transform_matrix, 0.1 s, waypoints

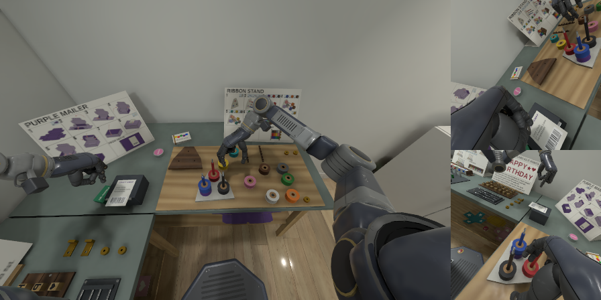R 478 -101 166, -35 3 -94, 3 100 2, 62, tips 15 8 124, 24 85 125, 6 85 125, -10 40 65, -21 39 58. L 433 349 211, 0 -1 -100, -82 57 -1, 0, tips 21 -44 80, 18 -48 124, 6 -44 75, -10 -40 66, -23 -38 59. Base. Camera 112 -12 640, 67 -10 -73, -15 -99 0
right matrix: -0.936 0.031 -0.352 0.478 0.023 0.999 0.027 -0.101 0.352 0.017 -0.936 0.166; gripper: 0.062; thumb: 0.015 0.008 0.124; index: 0.024 0.085 0.125; middle: 0.006 0.085 0.125; ring: -0.010 0.040 0.065; little: -0.021 0.039 0.058
left matrix: -0.574 -0.819 0.003 0.433 -0.819 0.574 -0.005 0.349 0.002 -0.006 -1.000 0.211; gripper: 0.000; thumb: 0.021 -0.044 0.080; index: 0.018 -0.048 0.124; middle: 0.006 -0.044 0.075; ring: -0.010 -0.040 0.066; little: -0.023 -0.038 0.059
base: 0.000 0.000 0.000

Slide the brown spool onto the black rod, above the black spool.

right matrix: -0.874 0.324 -0.361 0.503 0.296 0.946 0.134 -0.206 0.385 0.011 -0.923 0.114; ring: -0.010 0.040 0.066; little: -0.021 0.039 0.059
left matrix: -0.573 -0.819 0.003 0.433 -0.819 0.573 -0.006 0.350 0.003 -0.006 -1.000 0.211; index: 0.018 -0.048 0.125; ring: -0.010 -0.041 0.066
